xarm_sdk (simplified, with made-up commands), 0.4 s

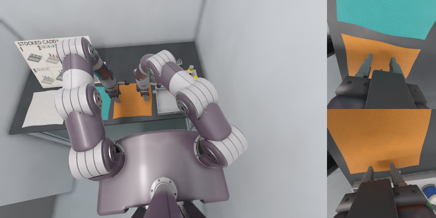R 465 61 46, -1 0 -100, 100 0 -1, 48. L 470 241 48, 0 0 -100, 100 -1 0, 51. Base. Head -6 66. Camera 3 -4 854, 40 -4 -91, -10 -100 0
right.set_servo_cartesian([464.8, 61.5, 46.2, -179.5, 0.0, 90.0])
right.set_gripper_position(435)
left.set_servo_cartesian([469.6, 240.5, 47.8, -179.9, -0.1, 89.4])
left.set_gripper_position(461)
base.move(0.0, 0.0, 0.0)
head.move(-5.7, 65.9)

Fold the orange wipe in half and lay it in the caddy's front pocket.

right.set_servo_cartesian([466.6, 61.7, 22.2, -179.5, 0.0, 90.0])
left.set_servo_cartesian([470.7, 243.1, 21.8, -179.8, -0.1, 89.4])
base.move(-0.1, -0.1, 0.0)
